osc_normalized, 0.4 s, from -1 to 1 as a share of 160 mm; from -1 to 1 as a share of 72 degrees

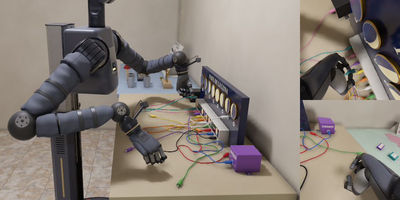R 335 -329 26, 22 26 -94, 77 -64 0, 10, tips 17 29 107, 18 65 107, 7 43 74, -10 40 66, -21 39 59. L 494 213 105, 39 -62 -68, 11 -70 70, 0, tips 18 -35 106, 18 -56 108, 7 -45 62, -10 -42 56, -22 -41 51. Base. Camera 375 -1306 558, -6 95 -30, 100 8 2

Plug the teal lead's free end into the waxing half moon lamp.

[0.000, 0.000, 0.000, 0.000, 0.000, 0.000, 0.80, 0.000, 0.000, 0.000, 0.000, 0.000, 0.000, 0.000, 0.000, 0.000, 0.000, 0.000, 0.000, 0.000, 0.000, 0.000, 0.076, -0.014, 0.004, -0.004, 0.000, 0.013, 1.00, 0.000, 0.000, 0.000, 0.000, 0.000, 0.000, 0.000, 0.000, 0.000, 0.000, 0.000, 0.000, 0.000, 0.000, 0.000, 0.000, 0.000, 0.000]
